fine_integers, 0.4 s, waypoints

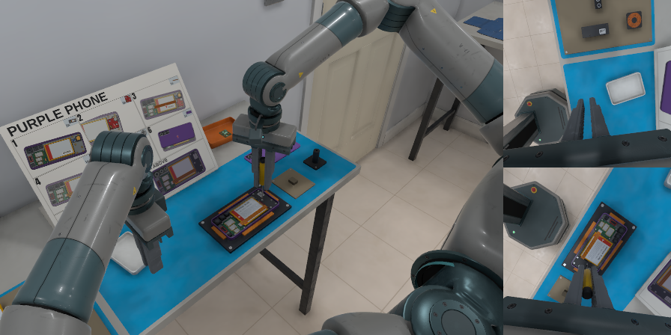R 527 58 930, 0 0 -100, 92 40 0, 14. L 513 373 939, 0 0 -100, 100 -2 0, 13. Base. Camera 83 537 1545, 53 -53 -66, -70 -71 0
52720,5784,93033,17214,26245,-32,1408,51344,37257,93934,22459,21957,7,1268,0,0,0

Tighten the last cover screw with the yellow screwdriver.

52679,5618,93090,1466,31370,-9,12,51290,37241,93961,22366,22110,-35,1268,-11,-18,-9
